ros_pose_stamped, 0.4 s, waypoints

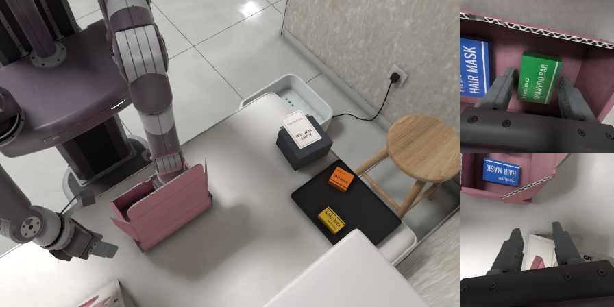R 427 -136 878, 20 37 -91, 91 28 31, 44. L 362 84 721, -1 0 -100, 0 100 0, 65. Base. Camera 781 -77 1754, -37 31 -88, 61 79 2
right_pose: {position: {x: 0.4275, y: -0.1360, z: 0.8781}, orientation: {x: -0.559, y: -0.801, z: -0.212, w: 0.026}}
right_gripper: {position: 0.0445}
left_pose: {position: {x: 0.3619, y: 0.0845, z: 0.7208}, orientation: {x: -0.001, y: -1.000, z: -0.001, w: 0.003}}
left_gripper: {position: 0.0647}
base: {forward: 0.0000, left: 0.0000, turn_left: 0.000}

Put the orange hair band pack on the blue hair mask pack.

right_pose: {position: {x: 0.4276, y: -0.1361, z: 0.8781}, orientation: {x: -0.559, y: -0.801, z: -0.212, w: 0.025}}
left_pose: {position: {x: 0.3605, y: 0.0845, z: 0.7411}, orientation: {x: -0.001, y: -1.000, z: 0.000, w: 0.003}}
